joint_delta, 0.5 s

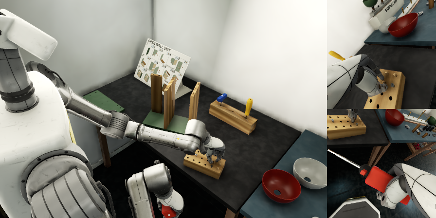R joints 15 27 -63 127 11 -110 107, 372 -86 827, -30 25 -92, 76 -52 -39, 0, tips 17 40 129, 24 57 132, 6 49 130, -11 56 129. L joints 37 10 -45 73 10 -61 41, 707 22 813, 0 0 -100, -97 24 0, 5, tips 16 -35 134, 17 -66 136, 7 -47 80, -10 -43 71. Torso joints 822. Base. Camera 96 -550 1736, 40 68 -61, 87 -50 0

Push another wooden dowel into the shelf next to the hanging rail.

R500500500501499500500500t493521492i498489496m500500500r500498499 L498500500500499501500496t501495500i500506499m500500499r500500499 B500500500
